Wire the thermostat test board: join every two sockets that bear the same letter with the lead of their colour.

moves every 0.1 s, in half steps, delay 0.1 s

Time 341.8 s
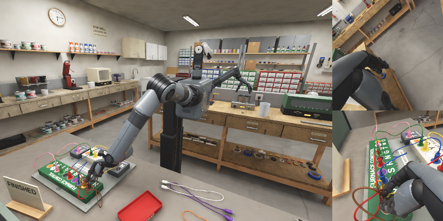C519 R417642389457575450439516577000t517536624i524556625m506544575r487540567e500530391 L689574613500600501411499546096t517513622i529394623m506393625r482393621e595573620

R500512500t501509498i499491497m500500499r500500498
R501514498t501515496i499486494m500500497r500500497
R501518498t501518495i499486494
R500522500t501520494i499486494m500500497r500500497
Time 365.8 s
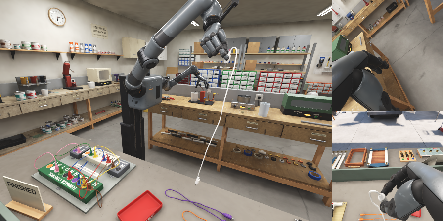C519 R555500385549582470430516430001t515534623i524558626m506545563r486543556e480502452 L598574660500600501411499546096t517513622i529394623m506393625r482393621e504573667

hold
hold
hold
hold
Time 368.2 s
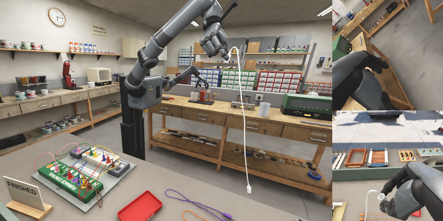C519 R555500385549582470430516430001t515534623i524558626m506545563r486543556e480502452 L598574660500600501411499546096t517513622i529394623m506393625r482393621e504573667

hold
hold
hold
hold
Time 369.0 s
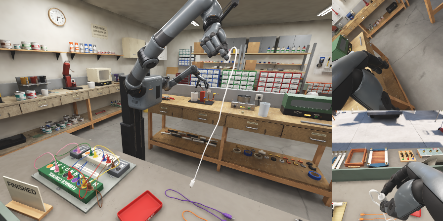C519 R555500385549582469430516430001t515534623i524558626m506545563r486543556e480502452 L598574660500600501411499546096t517513622i529394623m506393625r482393621e504573667

hold
hold
hold
hold
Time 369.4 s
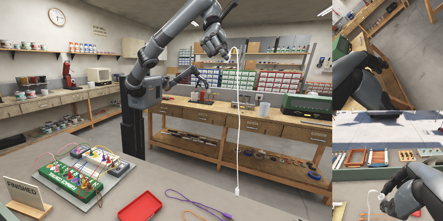C519 R555500385549582469430516430001t515534623i524558626m506545563r486543556e480502452 L598574660500600501411499546096t517513622i529394623m506393625r482393621e504573667

hold
hold
hold
hold
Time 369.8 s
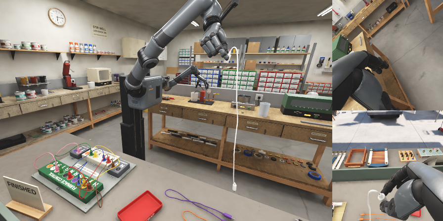C519 R555500385549582469430516430001t515534623i524558626m506545563r486543556e480502452 L598574660500600501411499546096t517513622i529394623m506393625r482393621e504573667

hold
hold
hold
hold
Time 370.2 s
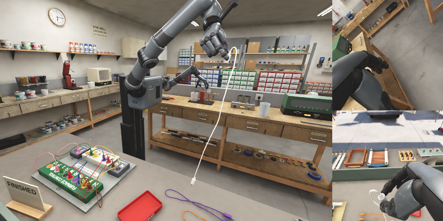C519 R555500385549582469430516430001t515534623i524558626m506545563r486543556e480502452 L598574660500600501411499546096t517513622i529394623m506393625r482393621e504573667

hold
hold
hold
hold
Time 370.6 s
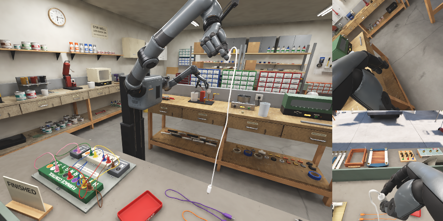C519 R555500385549582469430516430001t515534623i524558626m506545563r486543556e480502452 L598574660500600501411499546096t517513622i529394623m506393625r482393621e504573667

hold
hold
hold
hold
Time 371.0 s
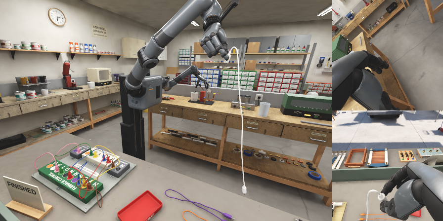C519 R555500385549582470430516430001t515534623i524558626m506545563r486543556e480502452 L598574660500600501411499546096t517513622i529394623m506393625r482393621e504573667

hold
hold
hold
hold
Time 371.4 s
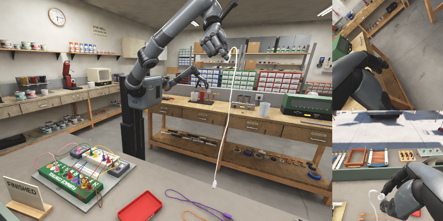C519 R555500385549582470430516430001t515534623i524558626m506545563r486543556e480502452 L598574660500600501411499546096t517513622i529394623m506393625r482393621e504573667

hold
hold
hold
hold
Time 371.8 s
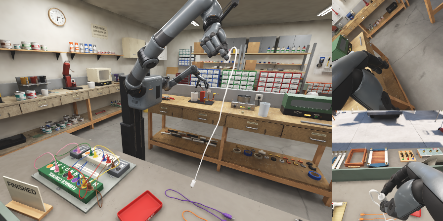C519 R555500385549582469430516430001t515534623i524558626m506545563r486543556e480502452 L598574660500600501411499546096t517513622i529394623m506393625r482393621e504573667

hold
hold
hold
hold
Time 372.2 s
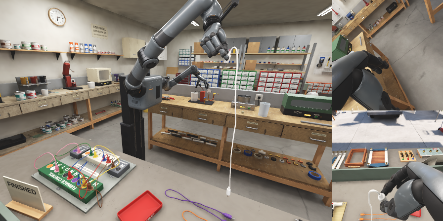C519 R555500385549582469430516430001t515534623i524558626m506545563r486543556e480502452 L598574660500600501411499546096t517513622i529394623m506393625r482393621e504573667

hold
hold
hold
hold
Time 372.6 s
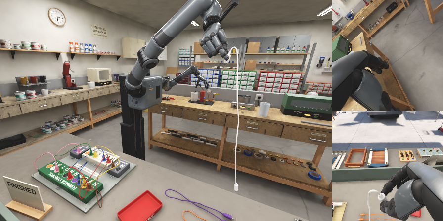C519 R555500385549582469430516430001t515534623i524558626m506545563r486543556e480502452 L598574660500600501411499546096t517513622i529394623m506393625r482393621e504573667

hold
hold
hold
hold
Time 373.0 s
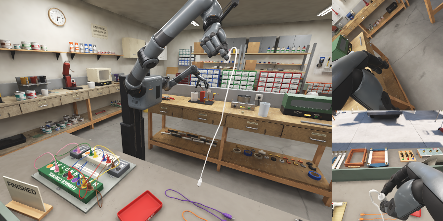C519 R555500385549582469430516430001t515534623i524558626m506545563r486543556e480502452 L598574660500600501411499546096t517513622i529394623m506393625r482393621e504573667

hold
hold
hold
hold
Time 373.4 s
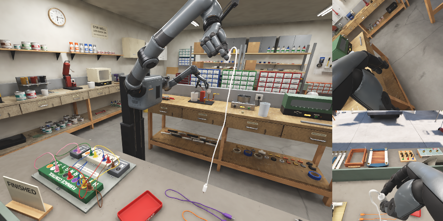C519 R555500385549582469430516430001t515534623i524558626m506545563r486543556e480502452 L598574660500600501411499546096t517513622i529394623m506393625r482393621e504573667

hold
hold
hold
hold
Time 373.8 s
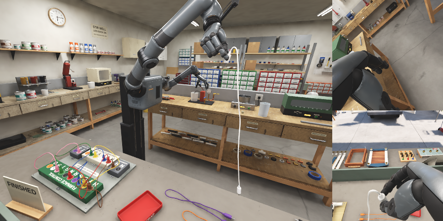C519 R555500385549582470430516430001t515534623i524558626m506545563r486543556e480502452 L598574660500600501411499546096t517513622i529394623m506393625r482393621e504573667

hold
hold
hold
hold
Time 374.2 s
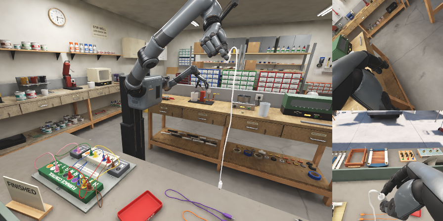C519 R555500385549582470430516430001t515534623i524558626m506545563r486543556e480502452 L598574660500600501411499546096t517513622i529394623m506393625r482393621e504573667

hold
hold
hold
hold
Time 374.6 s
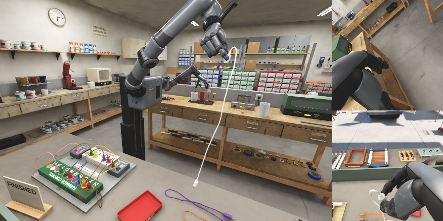C519 R555500385549582469430516430001t515534623i524558626m506545563r486543556e480502452 L598574660500600501411499546096t517513622i529394623m506393625r482393621e504573667

hold
hold
hold
hold
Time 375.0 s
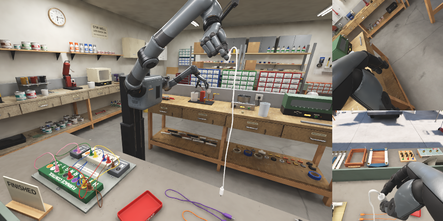C519 R555500385549582469430516430001t515534623i524558626m506545563r486543556e480502452 L598574660500600501411499546096t517513622i529394623m506393625r482393621e504573667

hold
hold
hold
hold
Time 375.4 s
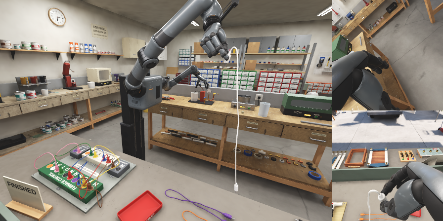C519 R555500385549582469430516430001t515534623i524558626m506545563r486543556e480502452 L598574660500600501411499546096t517513622i529394623m506393625r482393621e504573667

hold
hold
hold
hold
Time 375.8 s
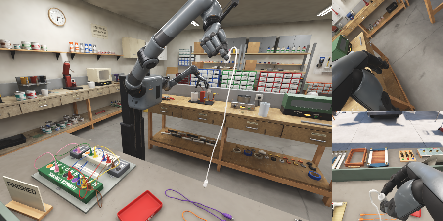C519 R555500385549582469430516430001t515534623i524558626m506545563r486543556e480502452 L598574660500600501411499546096t517513622i529394623m506393625r482393621e504573667

hold
hold
hold
hold
